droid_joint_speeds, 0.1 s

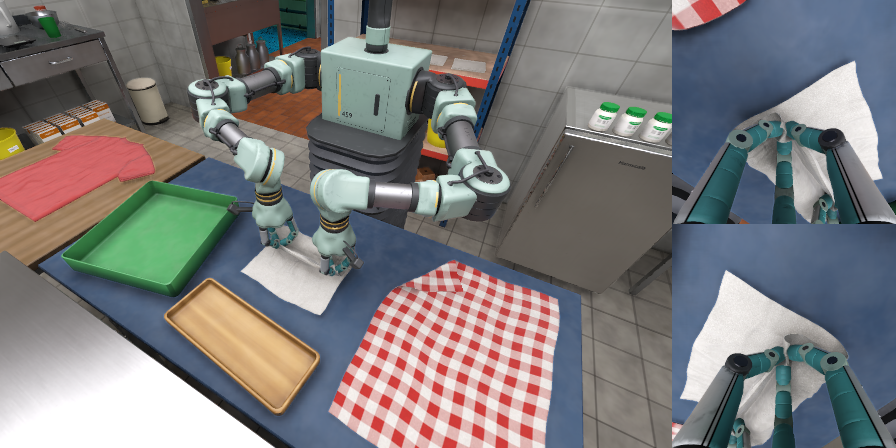R joints 92 14 -98 87 -118 99 42, 519 -22 45, 0 0 -100, -100 -1 0, 5, tips 0 -6 146, 9 7 146, -12 6 142. L joints 83 32 -84 96 -133 113 26, 520 147 46, 0 0 -100, 100 0 0, 2, tips 0 9 147, 7 -4 147, -9 -5 147. Torso joints 304. Base. Camera 927 373 647, -63 -34 -70, -49 87 1

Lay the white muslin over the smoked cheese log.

[0.04, -0.01, 0.01, -0.07, 0.04, 0.03, -0.08, 0.83, 0.000, -0.020, 0.005, 0.023, 0.008, 0.006, -0.013, 0.000, 0.007, 0.05, -0.02, 0.00, -0.07, 0.03, 0.02, -0.06, 0.83, 0.000, 0.018, 0.002, 0.023, -0.007, 0.001, -0.022, -0.017, 0.001, 0.000, 0.000, 0.000, 0.00]
